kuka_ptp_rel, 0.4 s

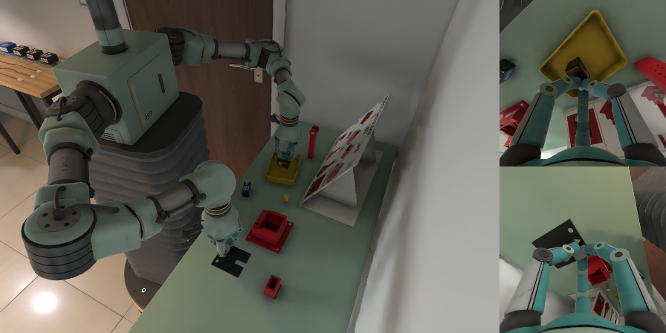R joints 99 54 -111 123 -120 90 109, 410 -260 159, 0 0 -100, -37 93 0, 12, tips 0 -14 146, 11 6 146, -13 7 146. L joints 71 43 -85 108 -138 104 114, 462 206 84, 0 -1 -100, 14 99 -1, 3, tips 0 7 146, 9 -5 146, -10 -5 147. Torso joints 415. Base. Camera 639 -656 860, -26 68 -69, 94 33 -3

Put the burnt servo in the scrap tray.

R: GRIP(0.0)
L: PTP_REL {A1 -3.28, A2 -0.24, A3 0.11, A4 -1.86, A5 -1.10, A6 -3.39, A7 0.12}
L: GRIP(0.0)
L: SET_thumb({thumb_x 0.0, thumb_y 1.1, thumb_z 0.5})
L: SET_index({index_x 1.4, index_y -1.4, index_z 1.0})
L: SET_middle({middle_x -2.0, middle_y -0.7, middle_z 1.1})
